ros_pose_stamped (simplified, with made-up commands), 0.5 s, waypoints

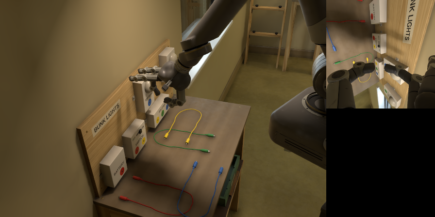R 555 261 326, 52 18 -83, 78 30 55, 23, tips 0 -27 158, 30 124 157, 0 19 159, -30 124 157. Camera -273 885 976, 66 -50 -56, -64 -76 -7
pose: {position: {x: 0.5546, y: 0.2607, z: 0.3262}, orientation: {x: 0.546, y: 0.787, z: 0.231, w: 0.172}}
gripper: {position: 0.0227}
thumb: {thumb_x: 0.0000, thumb_y: -0.0267, thumb_z: 0.1576}
index: {index_x: 0.0303, index_y: 0.1240, index_z: 0.1575}
middle: {middle_x: 0.0000, middle_y: 0.0194, middle_z: 0.1594}
ring: {ring_x: -0.0303, ring_y: 0.1240, ring_z: 0.1575}

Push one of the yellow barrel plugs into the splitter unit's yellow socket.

pose: {position: {x: 0.5644, y: 0.2399, z: 0.2992}, orientation: {x: 0.445, y: 0.848, z: 0.212, w: 0.196}}
gripper: {position: 0.0224}
thumb: {thumb_x: 0.0000, thumb_y: -0.0244, thumb_z: 0.1573}
index: {index_x: 0.0303, index_y: 0.1256, index_z: 0.1562}
middle: {middle_x: 0.0000, middle_y: 0.0223, middle_z: 0.1603}
ring: {ring_x: -0.0303, ring_y: 0.1256, ring_z: 0.1562}
